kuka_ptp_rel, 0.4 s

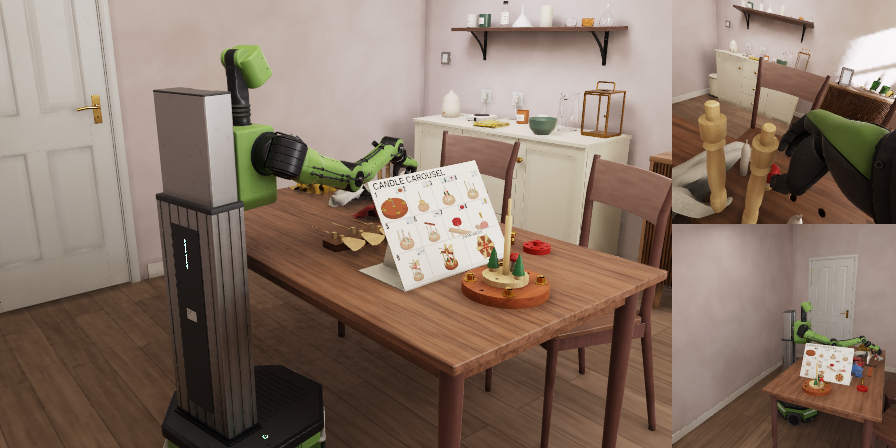R joints 64 -10 42 -56 22, 806 -9 92, 21 33 -92, 97 -16 17, 37, tips 15 21 124, 23 73 125, 7 73 125, -10 40 66. Torso joints 525. Base. Camera -1130 -1476 672, 70 65 -30, 68 -73 -2

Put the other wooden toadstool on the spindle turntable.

PTP_REL {A1 -0.14, A2 -0.30, A3 -1.88, A4 1.96, A5 -0.26}
GRIP(37.0)
